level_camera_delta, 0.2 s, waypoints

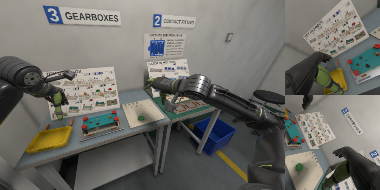R 61 253 446, -12 81 57, -71 -47 52, 96, tips 15 -12 123, 21 106 124, 4 106 125, -13 107 122, -28 104 102. L -348 276 359, 0 100 0, 42 0 -91, 96, tips 15 12 123, 21 -106 124, 4 -106 125, -13 -107 122, -28 -104 102. Base. Camera 446, 0 50 87, 100 0 0

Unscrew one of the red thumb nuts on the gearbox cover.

R527553456454522499500t500500500i500500500m500500500r500500500l500500500 L500500500500500500500
